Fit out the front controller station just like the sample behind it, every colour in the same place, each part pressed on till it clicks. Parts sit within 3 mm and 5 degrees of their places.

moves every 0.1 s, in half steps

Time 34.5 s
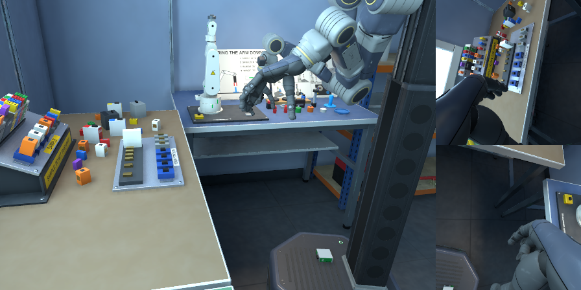C524 R543593541539591483417543536046t515505624i515588626m506544574r490541566l478540559e615568554 L531562438481592466588500453096t515512623i521394624m504394625r487393622l472396602e600556489

hold
Rt500501500
R500502500i500499500 L503502500
R500508500e498510501 L503508500e500510500
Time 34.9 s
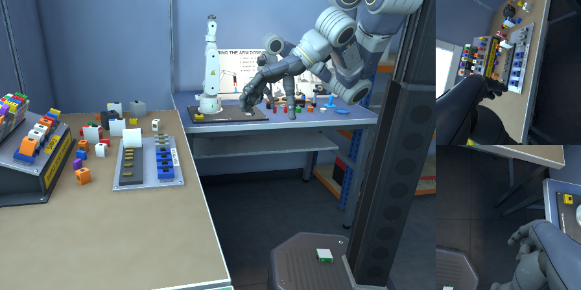C524 R543593541539590483417543537045t515506624i515587626m506544574r490541566l479539559e614568555 L531562438482592466588500453096t515512623i521394624m504394625r487393622l472396602e600556489

R503516500e498518501 L502516499e497520497
R503520500e499524498 L502522499e497526497
R502526499e499528498 L502526499e499530498
R500534500e497534500 L503532500e500536500
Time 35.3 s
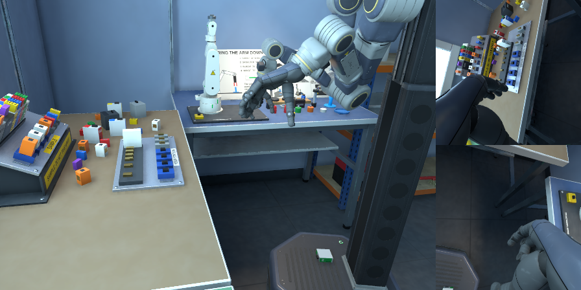C524 R543598541539590483417543537044t515506624i515587626m506544574r490541566l479539559e614573554 L531567438481592466588500453096t515512623i521394624m504394625r487393622l472396602e600561489

R502538499e500540500 L503538500e501538502
R503544500e503540500 L503544500e504538505
R503550500e504540499 L502550499e505534509
R502546499e503540500 L502546499e504536507
